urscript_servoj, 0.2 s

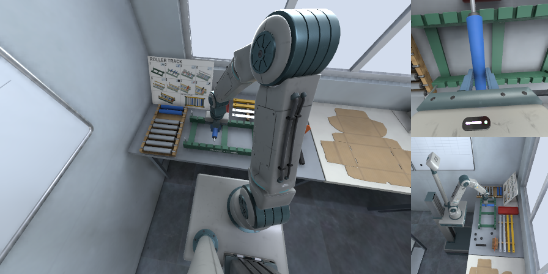R joints -17 24 9 125 -7 31 29, 425 166 110, 0 0 -100, 3 -100 0, 27. Torso joints 554. Base. Camera -8 159 731, 52 7 -85, 14 -99 0
servoj([-0.2947, 0.4245, 0.1515, 2.1880, -0.1174, 0.5335, 0.5062])
rq_move(193)
set_torso([0.554])
set_base([0.000, 0.000, 0.0000])

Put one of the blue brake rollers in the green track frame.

servoj([-0.3165, 0.4910, 0.1214, 2.2036, -0.1397, 0.4520, 0.5407])
rq_move(255)
set_base([0.000, 0.000, 0.0003])
